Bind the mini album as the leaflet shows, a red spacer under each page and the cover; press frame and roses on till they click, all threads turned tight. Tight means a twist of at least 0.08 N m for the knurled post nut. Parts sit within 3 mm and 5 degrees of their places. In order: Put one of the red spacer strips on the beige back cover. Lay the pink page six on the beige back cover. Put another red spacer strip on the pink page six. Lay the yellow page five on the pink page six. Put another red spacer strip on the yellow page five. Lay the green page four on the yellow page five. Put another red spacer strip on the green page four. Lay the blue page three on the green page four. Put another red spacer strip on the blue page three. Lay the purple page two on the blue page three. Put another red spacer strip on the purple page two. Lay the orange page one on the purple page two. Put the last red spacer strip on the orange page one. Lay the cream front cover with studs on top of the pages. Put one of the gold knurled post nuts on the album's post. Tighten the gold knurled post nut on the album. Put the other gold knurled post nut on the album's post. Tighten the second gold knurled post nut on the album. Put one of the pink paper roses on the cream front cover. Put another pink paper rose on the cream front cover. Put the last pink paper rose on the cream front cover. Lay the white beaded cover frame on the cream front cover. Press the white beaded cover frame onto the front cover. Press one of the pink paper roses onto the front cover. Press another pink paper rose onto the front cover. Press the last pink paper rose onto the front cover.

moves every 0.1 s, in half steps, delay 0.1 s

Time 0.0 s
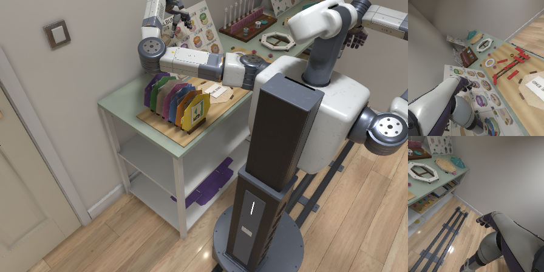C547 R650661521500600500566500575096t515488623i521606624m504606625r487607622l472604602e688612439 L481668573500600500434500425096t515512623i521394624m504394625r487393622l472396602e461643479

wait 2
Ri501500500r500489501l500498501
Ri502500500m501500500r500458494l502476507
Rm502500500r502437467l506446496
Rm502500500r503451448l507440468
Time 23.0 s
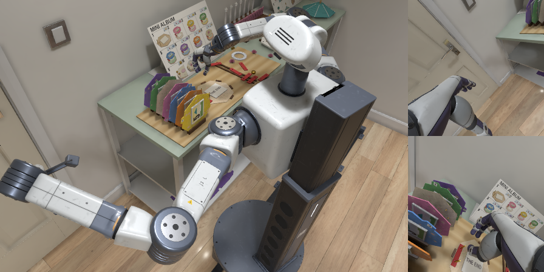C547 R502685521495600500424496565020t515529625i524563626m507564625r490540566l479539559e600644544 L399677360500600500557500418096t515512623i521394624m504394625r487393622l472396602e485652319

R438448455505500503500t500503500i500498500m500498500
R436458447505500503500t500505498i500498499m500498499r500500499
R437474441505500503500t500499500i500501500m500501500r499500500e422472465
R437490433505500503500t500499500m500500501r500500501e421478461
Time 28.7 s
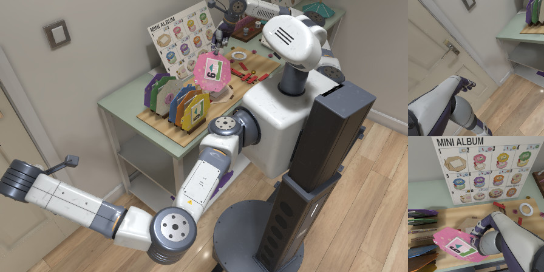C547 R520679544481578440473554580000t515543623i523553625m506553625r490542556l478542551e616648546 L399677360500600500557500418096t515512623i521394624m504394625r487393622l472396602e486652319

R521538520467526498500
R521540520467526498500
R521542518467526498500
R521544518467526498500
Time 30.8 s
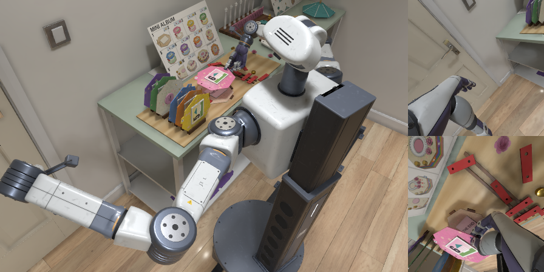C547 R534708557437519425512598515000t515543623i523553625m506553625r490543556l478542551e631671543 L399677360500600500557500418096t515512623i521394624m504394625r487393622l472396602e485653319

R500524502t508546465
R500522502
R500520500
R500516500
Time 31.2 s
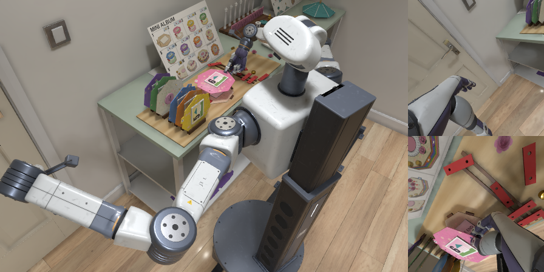C547 R534713557437520425512598516000t515543623i523553625m506553625r490543556l478542551e631673543 L399677360500600500557500418096t515512623i521394624m504394625r487393622l472396602e485653319

R500514500
R500512500
R498510499
R500508500
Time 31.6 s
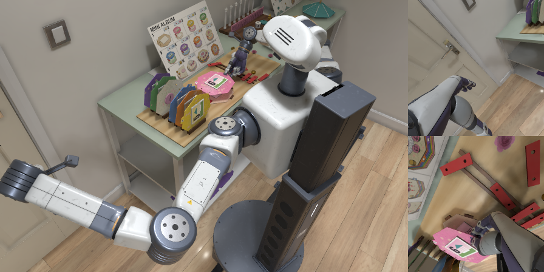C547 R534716557437520425512598516000t515543623i523553625m506553625r490543556l478542551e631674543 L399677360500600500557500418096t515512623i521394624m504394625r487393622l472396602e485653319

R500506500502500500500
R500502500505500497500
R500498498508500492500
R497494497517502486500
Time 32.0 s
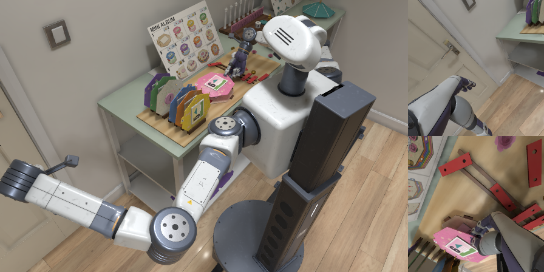C547 R534717557437522426514597518000t515543623i523553625m506553625r490543556l478542551e631673543 L399677360500600500557500418096t515512623i521394624m504394625r487393622l472396602e485653319

R495494495522502480500
R494494493521500483500
R495496495514500489500
R497498497509500494500
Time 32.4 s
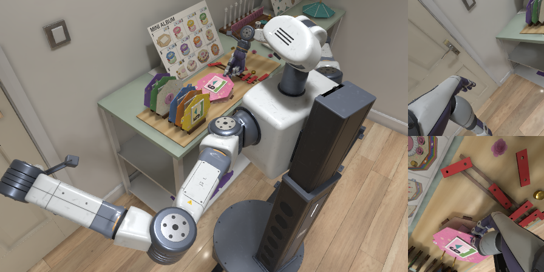C547 R533717556439537429523593529000t515543623i523553625m506553625r490543556l478542551e630670544 L399677360500600500557500418096t515512623i521394624m504394625r487393622l472396602e485653319

R500500500503500497500
hold
hold
hold
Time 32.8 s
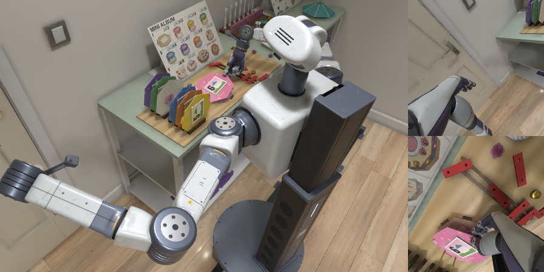C547 R533717556441541431526591532000t515543623i523553625m506553625r490543556l478542551e630669544 L399677360500600500557500418096t515512623i521394624m504394625r487393622l472396602e485653319

Rt503527486i497487494m499485491
Rt500499500i500499500m500499500
R500500498t500498500i500502500m500502500
Rt500497500i500504500m500504500
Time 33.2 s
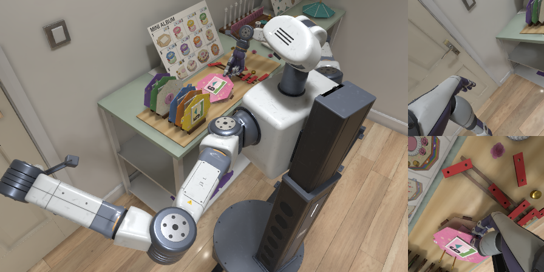C547 R533717556441541431526591532000t515540624i523554625m506554625r490543556l478542551e630669544 L399677360500600500557500418096t515512623i521394624m504394625r487393622l472396602e485653319

Rt500491500i500510500m500509500r500499502l500499501
Rt500490500i500510500m500510500r501497503l501498505
Rt500494500i501505500m500506500r500498506l500499503
Rt500498501i501500500m500501500r500499504l501498505
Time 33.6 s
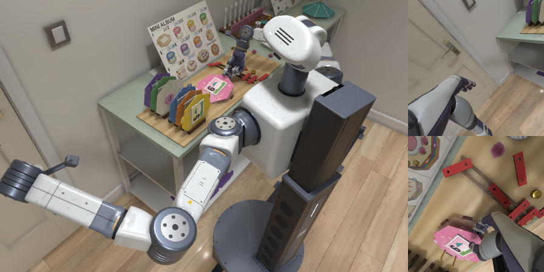C547 R533717556441541431526591532018t515531624i523564625m506564625r490540559l478541554e630669544 L399677360500600500557500418096t515512623i521394624m504394625r487393622l472396602e485653319

Ri500498500l500500503
Rm500498500r500500502l500500502
R500500500501500498500r500500502l500500502
R500502500503500495500r500500502
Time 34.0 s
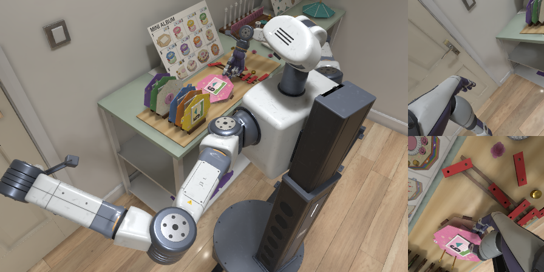C547 R533717556441541431526591532017t515531625i524563625m506563625r490540562l478540557e630669544 L399677360500600500557500418096t515512623i521394624m504394625r487393622l472396602e485653319

R498506499510500491500r500500502
R498510499515500486500r500500502l501500501e489480505
R495512497522500480500r500500502
R497516497525500476500l501499501
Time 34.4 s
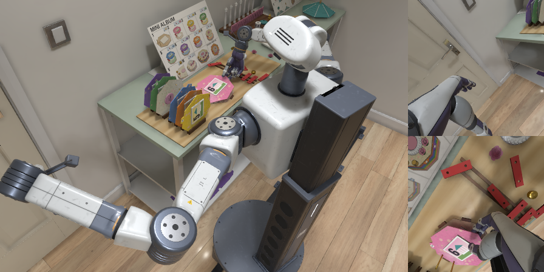C547 R533718556444550434532587538017t515531625i523562625m506562625r490540565l479540559e629667544 L399677360500600500557500418096t515512623i521394624m504394625r487393622l472396602e485653319

R498518499527500475500
R503516503526500478500
R509510510521500483500
R514502517515500486500
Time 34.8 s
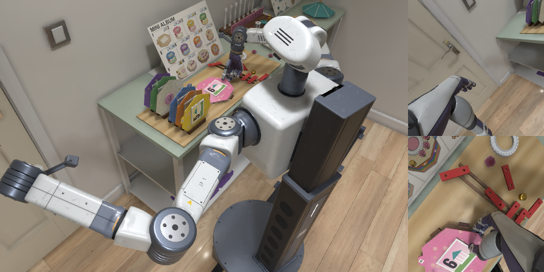C547 R533722556453569444544573552017t515531625i523562625m506562625r490540566l479539560e624664545 L399677360500600500558500418096t515512623i521394624m504394625r487393622l472396602e485653319

R517492521514500489500
R520480524517500486500
R519468520519500485500
R516464517521500483500
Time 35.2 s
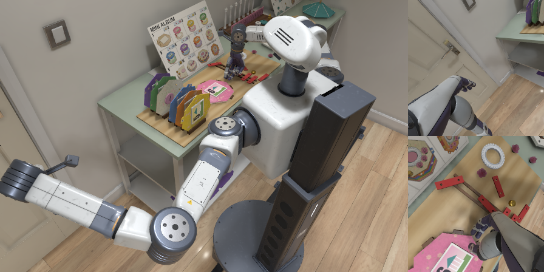C547 R537720561460578452551562560017t515531625i523562625m506562625r490540566l479539560e624661546 L399677360500600500557500418096t515512623i521394624m504394625r487393622l472396602e485653319

R511466512517500484500
R506474509514500489500
R503484505507500494500
R501494504503500497500
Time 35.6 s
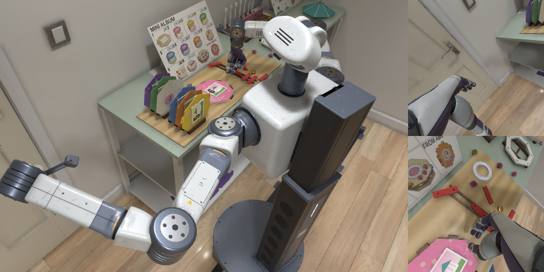C547 R539715564467586462556550566017t515531625i523562625m506562625r490540566l479539560e622656546 L399677360500600500557500418096t515512623i521394624m504394625r487393622l472396602e485653319

hold
hold
hold
hold
R504500499501500498500t500495500i500506500m500506500
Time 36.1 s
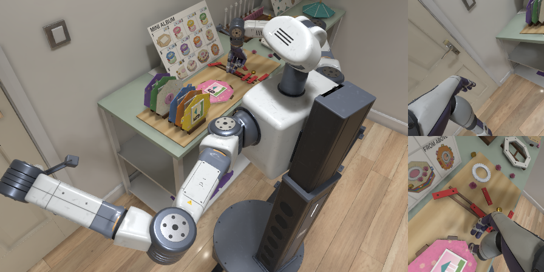C547 R539714564468587462556550566017t515531625i523562625m506562625r490540566l479539560e621656546 L399677360500600500557500418096t515512623i521394624m504394625r487393622l472396602e485653319

R508500500503500497500t500483500i500518500m500518500
R515498503507500494500t500474500i500526500m500526500
R522498505510500491500
R528498506516500488500
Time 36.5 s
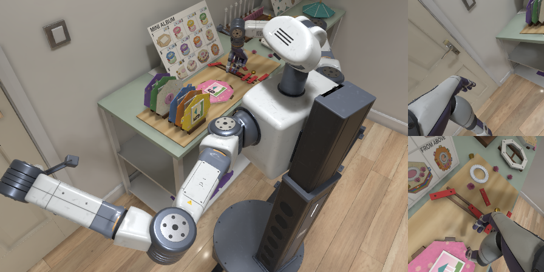C547 R541714564470589465557546568058t515511625i524584626m506584626r490540566l479539560e622655546 L399677360500600500557500418096t515512623i521394624m504394625r487393622l472396602e485653319

R530498505515500486500i500502500
R530498507517500486500e508484498
R530498507517500486500
R532498507517500486500
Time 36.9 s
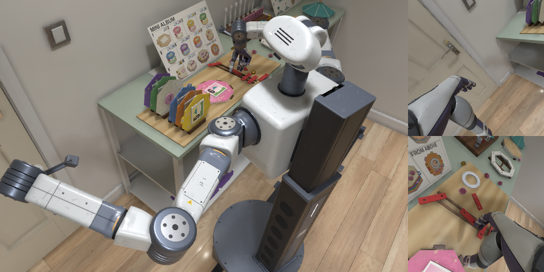C547 R547714566478594475561533572071t515504625i523589626m506589625r490540566l479539560e624653545 L399677360500600500557500418096t515512623i521394624m504394625r487393622l472396602e485653319

R532498505515500486500
R530498507515500486500
R530498505515500486500
R532498507517500484500
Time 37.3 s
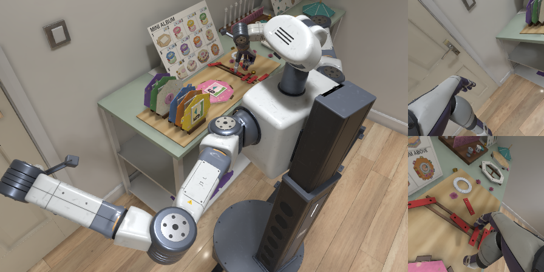C547 R554714568487598485563520575071t515504625i523589626m506589625r490540566l479539560e625652545 L399677360500600500557500418096t515512623i521394624m504394625r487393622l472396602e486652319

R530498505517500486500
R528500506515500486500
R526500504514500489500
R519500504510500491500
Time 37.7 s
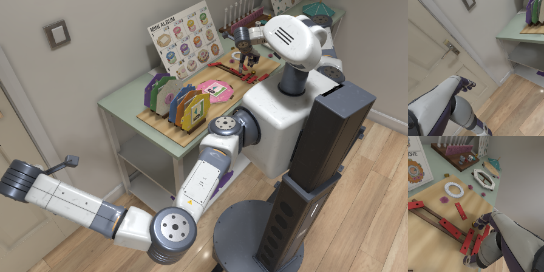C547 R561714569497600497565504576071t515504625i523589626m506589625r490540566l479539560e627651545 L399677360500600500557500418096t515512623i521394624m504394625r487393622l472396602e486652319

R513500503507500494500
hold
hold
hold
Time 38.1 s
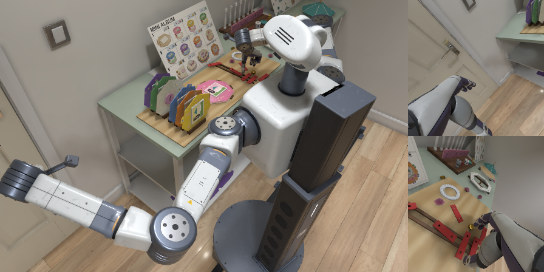C547 R562714570500600500565500576071t515504625i523589626m506589625r490540566l479539560e627651545 L399677360500600500557500418096t515512623i521394624m504394625r487393622l472396602e486652319

hold
hold
hold
R498500500
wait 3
R500508500
R500518500
R500532500
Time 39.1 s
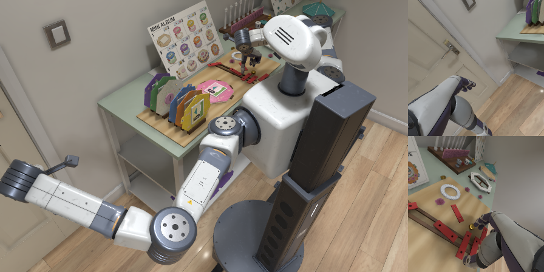C547 R562714570500600500565500576071t515504625i523589626m506589625r490540566l479539560e627651545 L399677360500600500557500418096t515512623i521394624m504394625r487393622l472396602e486652319

R500542500e492510502
R500546500
R498538500t500504500i500496500m500495500
R500526500
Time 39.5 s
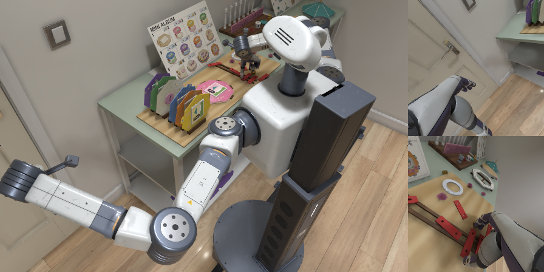C547 R562722570500600500565500576070t515504625i523589626m506589625r490540566l479539560e626653545 L399677360500600500557500418096t515512623i521394624m504394625r487393622l472396602e485653319

R500516500t500504500i500496500m500495500
Rt500504500i500496500m500495500
Ri500495500m501500500
Rt500504500i500496500
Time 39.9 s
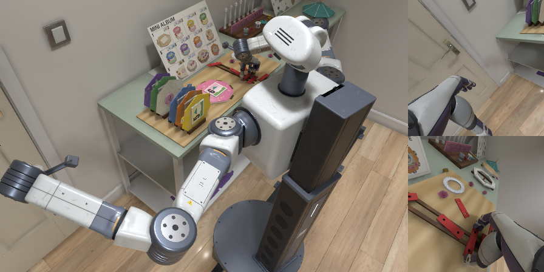C547 R562724570500600501565500576062t515507625i523583626m506585625r490540566l479539560e625655545 L399677360500600500557500418096t515512623i521394624m504394625r487393622l472396602e485653319

Rt500504500i500495500
Rt500504500i500495500
Rt500504500i500495500m499500500
Rt500504500i500495500
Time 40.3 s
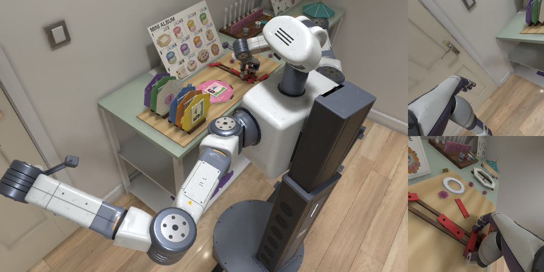C547 R562724570500600501565500576055t515511625i523577625m507585625r490540566l479539560e625655545 L399677360500600500557500418096t515512623i521394624m504394625r487393622l472396602e485653319

Rt500499500i500495500
Ri500495500
Ri500495500
Ri500495500
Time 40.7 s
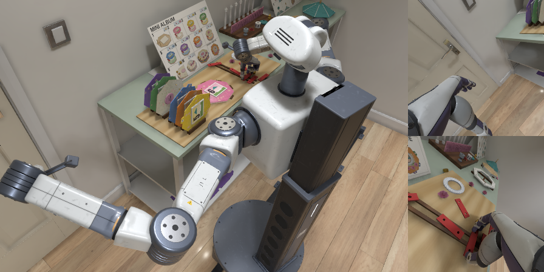C547 R562724570500600501565500576052t515511625i523570625m506585625r490540566l479539560e625655545 L399677360500600500557500418096t515512623i521394624m504394625r487393622l472396602e485653319

R500500500t501492500i500522500m500504501
R500492500t501491499i500528499m500505500
R502474500t501491499i500528497
R502452500t500498500i500507499m500501500
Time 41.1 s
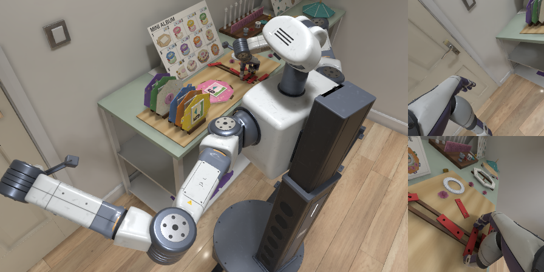C547 R562723570500600500565500576072t515504624i523592625m506589625r490540566l479539560e625655545 L399677360500600500557500418096t515512623i521394624m504394625r487393622l472396602e485653319

R500446498t500501500i500496501
R500456500i500492501
R500474500i500495501
hold
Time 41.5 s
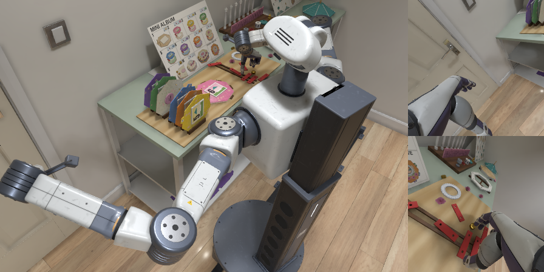C547 R562714570500600500565500576071t515504624i523591625m506590625r490540566l479539560e627651545 L399677360500600500557500418096t515512623i521394624m504394625r487393622l472396602e485653319

hold
hold
R506500492
R515500486
R524500480e523494495
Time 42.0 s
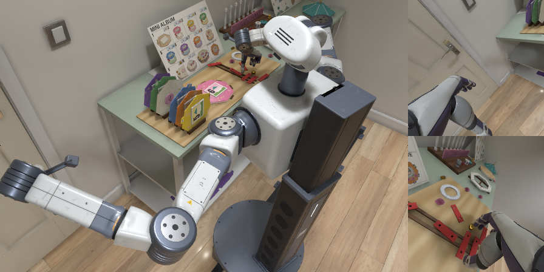C547 R562714569500600500565500576071t515504624i523590626m506590625r490540566l479539560e627651545 L399677360500600500557500418096t515512623i521394624m504394625r487393622l472396602e485653319

R529500477
R528500477
R522500480
R512500489
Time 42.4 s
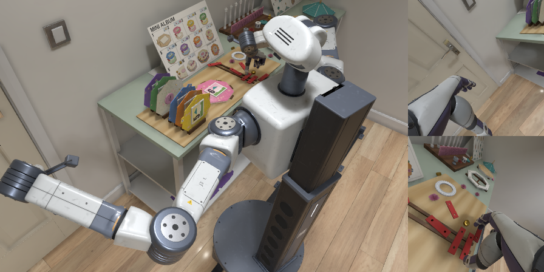C547 R568714565500600500565500576071t515504624i523590626m506590625r490540566l479539560e633650543 L399677360500600500557500418096t515512623i521394624m504394625r487393622l472396602e485653319

hold
hold
hold
R500508500
R502518500
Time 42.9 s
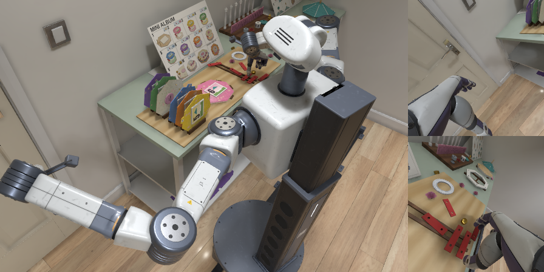C547 R569714564500600500565500576071t515504624i523590626m506590625r490540566l479539560e634651543 L399677360500600500557500418096t515512623i521394624m504394625r487393622l472396602e485653319

R502532500
R500542502
R500544500
R500538500t500507501i500496500m500495500
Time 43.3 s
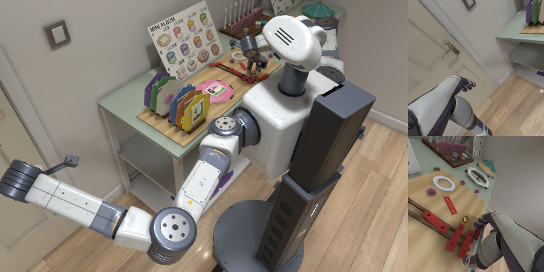C547 R569720564500600500565500576071t515504624i523590626m506590625r490540566l479539560e633654543 L399677360500600500557500418096t515512623i521394624m504394625r487393622l472396602e485653319

R500526500
R500516500i500496500m500495500
R500508500t500503500i500496500m500495500
Ri500496500m500495500
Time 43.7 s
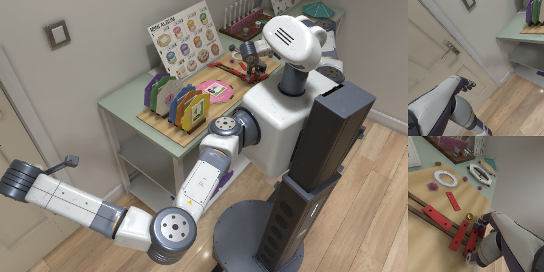C547 R569725564500600500565500576061t515510625i523586626m506585625r490540566l479539560e633655544 L399677360500600500557500418096t515512623i521394624m504394625r487393622l472396602e485653319

Rt500503500i500496500m501500500
Rt500499500i500495500m500501500
hold
Ri500495500
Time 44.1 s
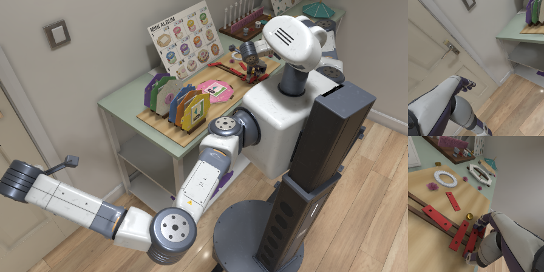C547 R569725564500600501565500576058t515510625i523581626m506584625r490540566l479539560e633656544 L399677360500600500557500418096t515512623i521394624m504394625r487393622l472396602e485653319

Rt500500499i500499500m500499500
Rt500507500i500498500m500496500r500500499l500500499
Rt500513499i500495499m500494499r500500497l500500497
R500504500t501516499i500494499m500493499
Rr500500497l501500497
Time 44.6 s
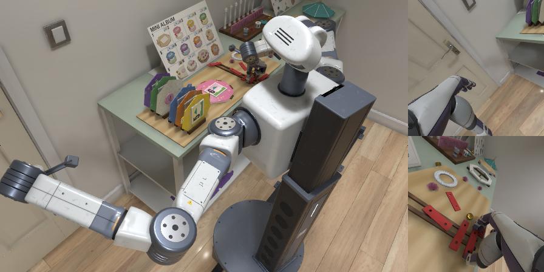C547 R569725564500600501565500576058t515509624i524580625m506583625r490540565l479539558e633656544 L399677360500600500557500418096t515512623i521394624m504394625r487393622l472396602e485653319

R500498500r500500497l501501497
R500488500e502488500
R493472497500496500500r500500497l500500498e502480500
R484460491500488500500l500500498
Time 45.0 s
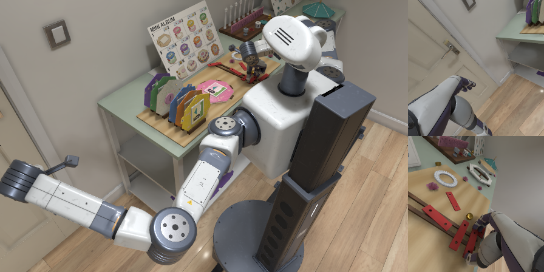C547 R569724564500600500565500576058t515509624i524580625m506583625r490540561l479540555e633655544 L399677360500600500557500418096t515512623i521394624m504394625r487393622l472396602e485652319

R471460480500476500500r500501497l500500498
R457464473500466500500
R448472469500460500500l500501499
R443476468500458500500
